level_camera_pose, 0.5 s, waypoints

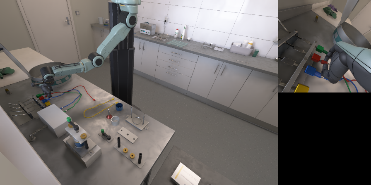R -669 709 833, 4 99 -13, -73 12 67, 0, tips 20 43 127, 25 68 129, 8 54 76, -13 51 67. Base. Camera 745, 4 59 80, 100 -7 0
R333677458504599487427512567000t500500500i500500500m500500500r500500500 B500500500

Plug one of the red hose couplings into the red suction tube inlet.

R330677454505599487423512563000t507528482i506474481m500500501r500499501
